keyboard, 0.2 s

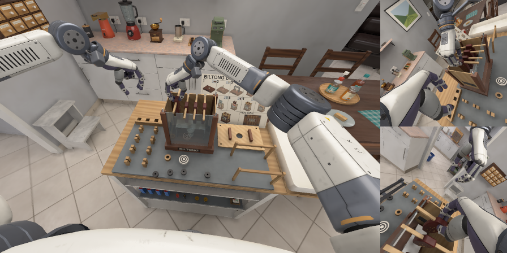R -57 388 490, 0 100 0, -99 0 11, 11, tips 16 34 124, 24 60 125, 7 60 125, -10 42 56, -22 42 51. L -220 324 468, 0 100 0, -72 0 -69, 39, tips 15 -20 124, 23 -73 126, 6 -73 125, -10 -40 66, -22 -39 59. Base. Head 6 50. Camera 692, 0 76 65, 100 0 0

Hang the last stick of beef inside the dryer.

R> f3 x11
